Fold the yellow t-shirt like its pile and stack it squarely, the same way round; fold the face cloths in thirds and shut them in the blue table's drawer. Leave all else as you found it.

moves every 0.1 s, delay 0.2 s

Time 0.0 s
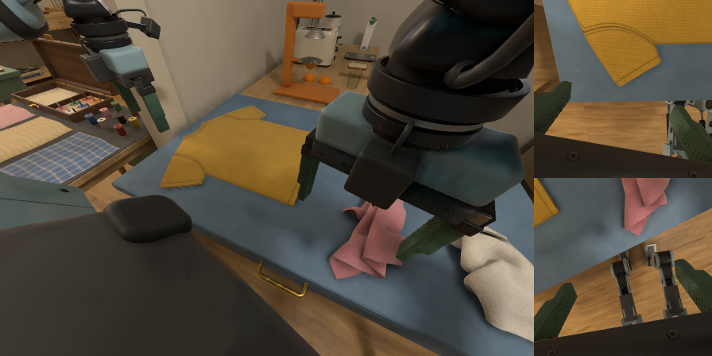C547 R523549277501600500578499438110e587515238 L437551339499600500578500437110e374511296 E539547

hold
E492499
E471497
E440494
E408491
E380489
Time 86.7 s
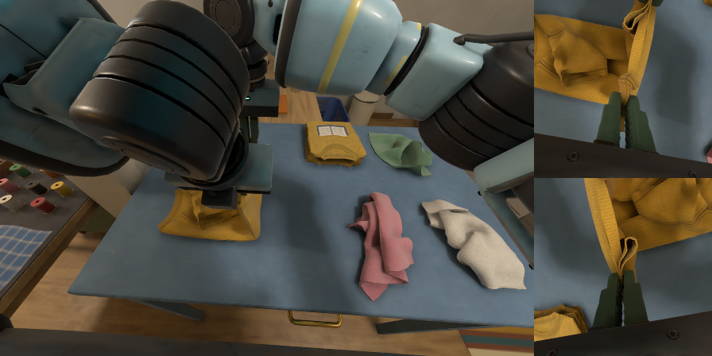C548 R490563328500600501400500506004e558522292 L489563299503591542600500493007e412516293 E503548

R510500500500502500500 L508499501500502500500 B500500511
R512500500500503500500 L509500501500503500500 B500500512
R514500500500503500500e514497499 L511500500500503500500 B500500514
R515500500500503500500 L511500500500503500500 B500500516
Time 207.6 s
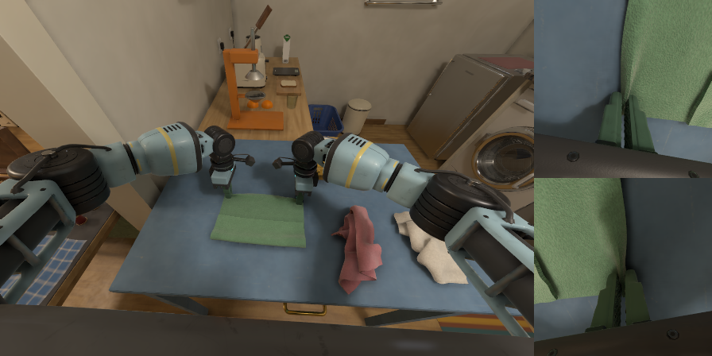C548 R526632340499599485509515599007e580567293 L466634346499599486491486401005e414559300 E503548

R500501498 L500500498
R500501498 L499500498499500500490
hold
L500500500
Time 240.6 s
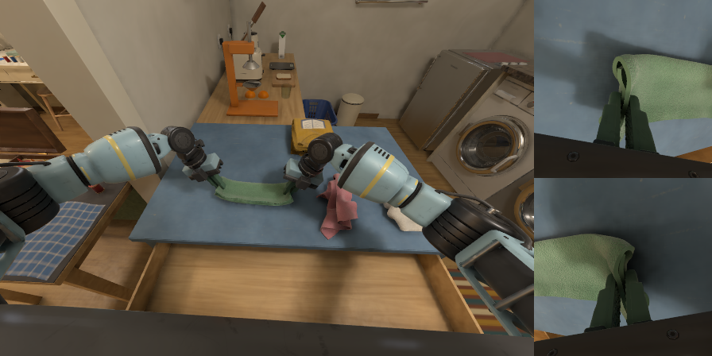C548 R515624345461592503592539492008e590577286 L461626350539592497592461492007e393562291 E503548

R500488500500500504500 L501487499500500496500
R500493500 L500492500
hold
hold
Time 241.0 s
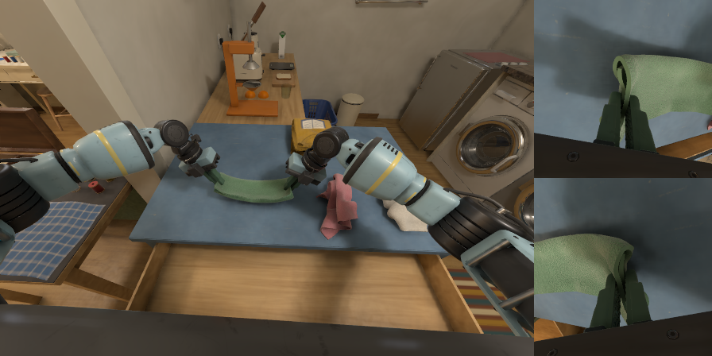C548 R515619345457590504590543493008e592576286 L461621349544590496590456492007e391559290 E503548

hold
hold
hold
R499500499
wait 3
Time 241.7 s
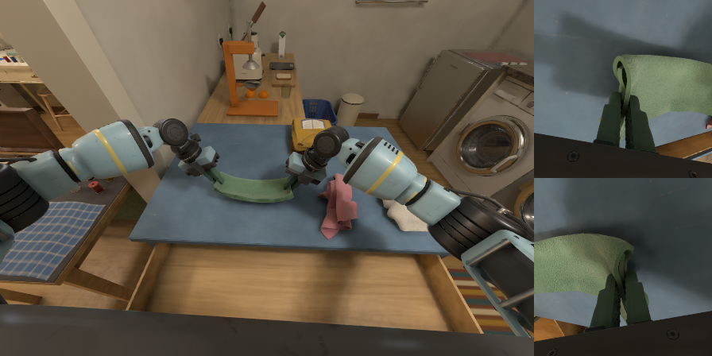C548 R515619345457590504590543493008e592576286 L461621349544590496590456492007e391559290 E503548

hold
R500495496 L500495496
R501490492 L499490491500499500500
R501487491500499501500 L498487490
R500488491 L499488490
R500488492 L499489490
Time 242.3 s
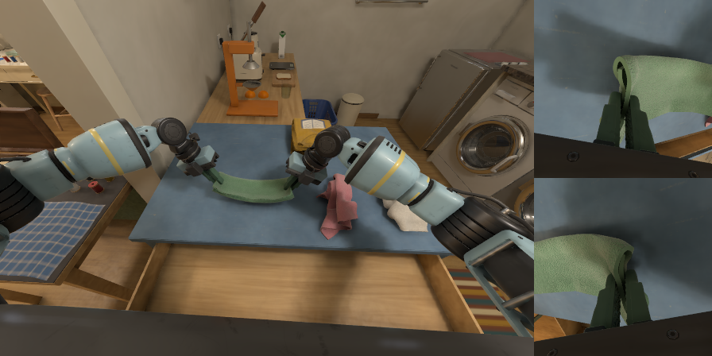C548 R515617343457590504590543493008e593575285 L460618348544590497590456493007e389558289 E503548

R500489490500499500500 L499490488499499500500
R500493482 L498493481
R499497474 L498497473
R498499470e514502492 L498500469e482496485
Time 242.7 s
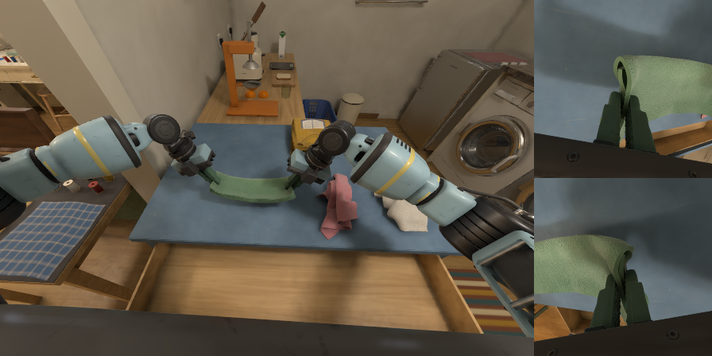C548 R515612339456590503590544494008e596574285 L460613343544590497590456494007e385556286 E503548

R498499470 L499500469
R498499471499499500500 L498500469
R499500471 L498501469
R499500470 L498500469500499500500
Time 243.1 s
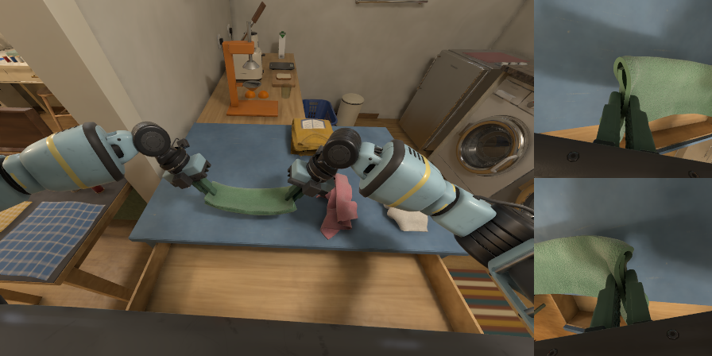C548 R515610326456590504590544494008e602575281 L459612331544590497590456494007e378554280 E503548

R498500470 L499500469
R498500470500499501500 L499500469
R498500470 L498500470
R498499471 L498500470
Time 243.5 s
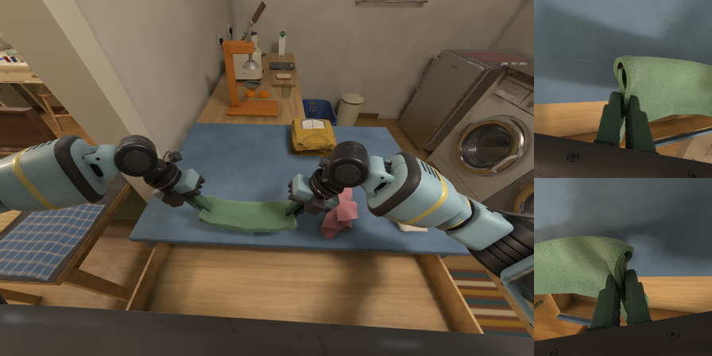C548 R514610313457590503590543494008e606577277 L458612317544590498590456495007e372554273 E503548

R499499471 L499500470e490495486
R499500470 L499500469
R498501471500499500500 L498501471
R498506477 L499506477499500500500
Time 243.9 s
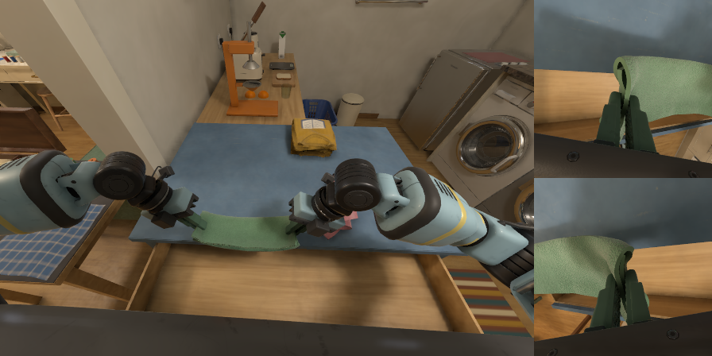C548 R514610300456590503590544495008e609579274 L458612303544590498590456495007e367553266 E503548

R499510484e503504496 L499511484
R500513487e503504495 L499513487
R499513488 L499513487
R499512487 L500513487
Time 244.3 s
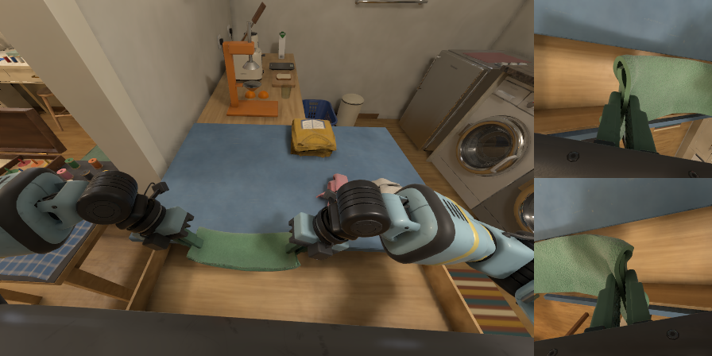C548 R513613290456590502590544495008e611581271 L457614293544590498590456495007e364554262 E503548

R500514488 L499514488
R500517493 L499517493
R500521497 L500521498
R500523499 L500523500
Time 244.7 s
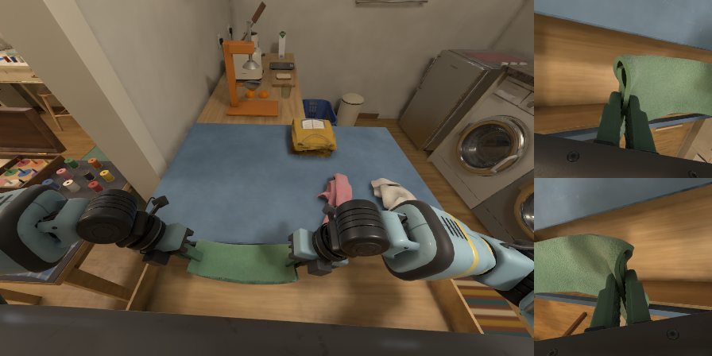C548 R513618284456590502590544495008e612584268 L457620287544590498590456495007e363556259 E503548

R500522500 L500522501500499500500
R500522500 L500522500e503506503
R500523500 L500522500
R500522500 L500522501
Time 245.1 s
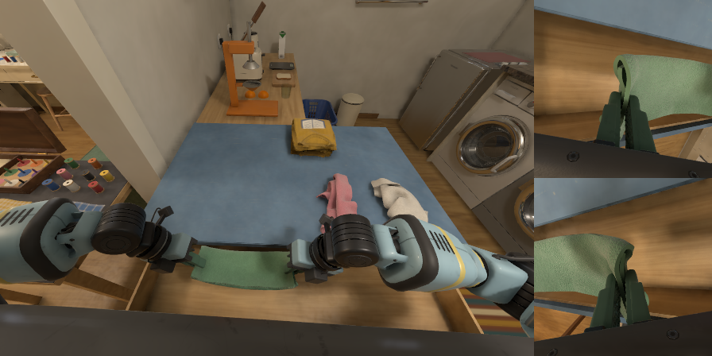C548 R513628284456590502590544495008e612588264 L457630287544590498590456495007e364560259 E503548

R500522500 L499523501
R501522500 L499522501
R501523500 L500522500
R500522500e498505496 L500522500
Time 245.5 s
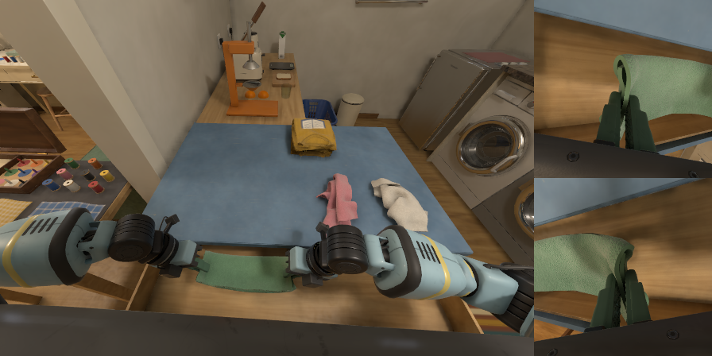C548 R513638284456590502590544495008e612592261 L457640287544590498590456496007e365563261 E503548

R500522499e498505497 L500522500
R500522500e498506496 L500522501
R500521500500500500500 L500521500
R501512500 L499513500
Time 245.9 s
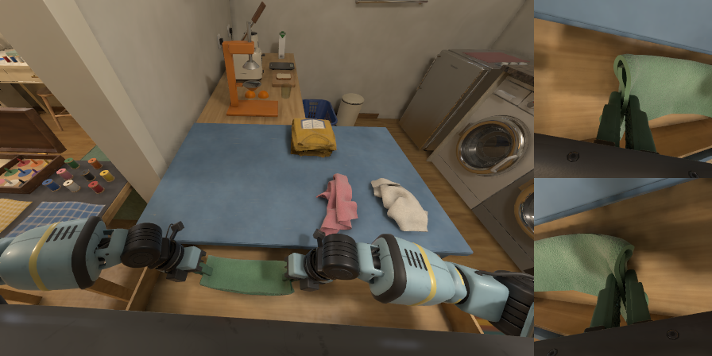C548 R513648284456590502590544495008e611595259 L457650287544590498590456496007e367568262 E503548

hold
R500500500
hold
hold
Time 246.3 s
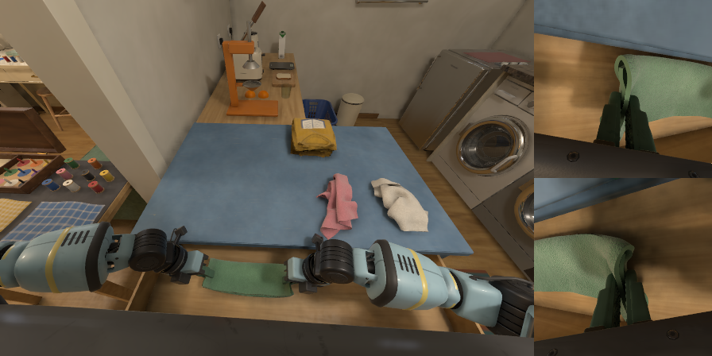C548 R513654284456590502590544495008e610596258 L457656287544590498590456496007e369570262 E503548

R501503500 L500503500
R501507500 L499507500
R501509500 L499509500
R501509500 L499509500
R501509500 L499509500
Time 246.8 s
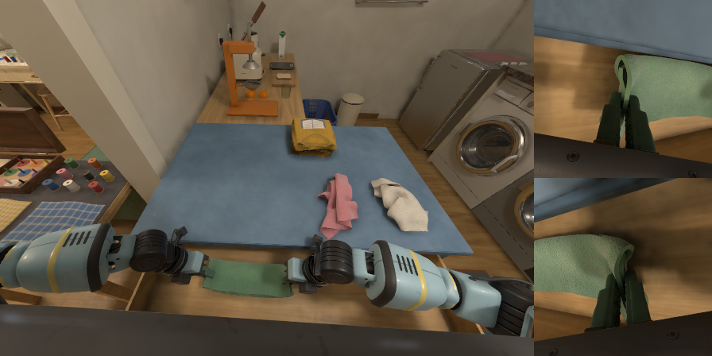C548 R513655284456590502590544495008e610597257 L457657287544590498590456496007e369571262 E503548

R501508500500500500508 L499507501
R501504500500500499500 L499504501500500501500
R501500500500500498510 L499501500500500502505e502498504
R500499500500500498503 L499499500500500502500
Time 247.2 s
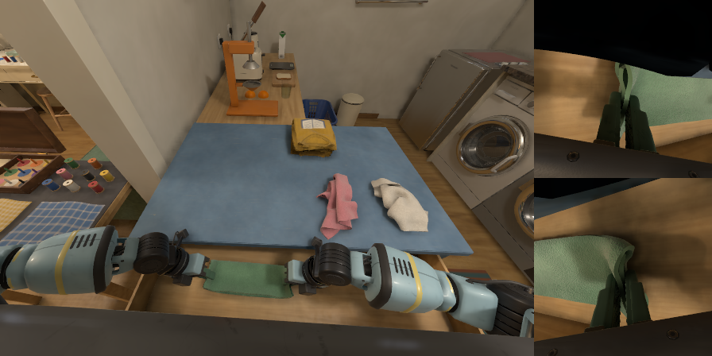C548 R513659284456590502590544495009e610598256 L456661287544590498590456496007e370573262 E503548

R500499500500500498497 L500499500501500502506
R500499500500500498505 L500500499500500503500
R500499500500500497507 L500499500500500503506
R500499500 L500499501500500502500
